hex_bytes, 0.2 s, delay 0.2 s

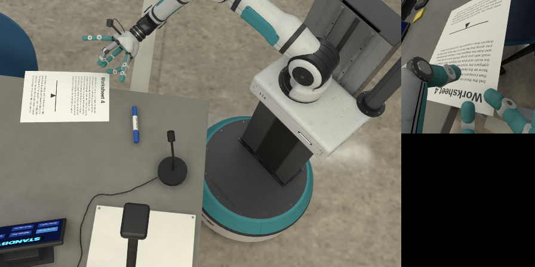R -169 1397 941, -68 40 -61, 34 91 21, 39, tips 0 -27 146, 113 -37 129, 17 23 146, -16 22 146, -113 -37 129. Camera 1444, 11 89 44, 99 -13 0

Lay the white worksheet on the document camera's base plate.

7C492A7EA8F984F853BEB800800800800800800800800800800800800800800800
